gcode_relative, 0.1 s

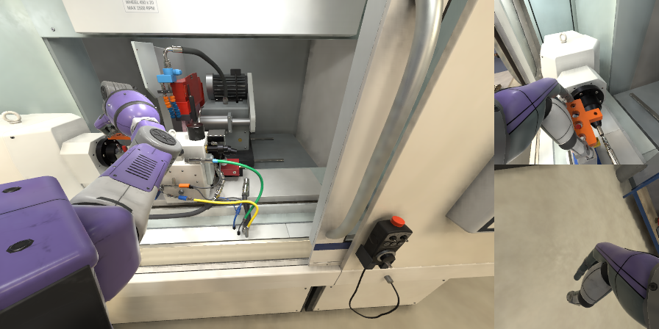R 59 -372 640, -48 4 -88, 68 -62 -39, 13, tips 14 27 125, 15 67 125, 6 43 74, -10 40 66. L 269 838 1209, 30 29 -91, 65 -76 -2, 59, tips 14 3 124, 15 -97 126, 7 -45 63, -10 -43 56. Base. Head 37 31. Camera 74 54 1457, 68 52 -52, 60 -80 0

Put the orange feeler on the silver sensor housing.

T1 G91 G1 X0.0 Y0.0 Z0.0 A0.0 B0.0 C0.0 S12.8
T2 G91 G1 X0.2 Y0.0 Z-1.2 A-0.2 B-0.1 C0.0 S43.7
T2 M100 (thumb) 1.5 -0.1 0.7
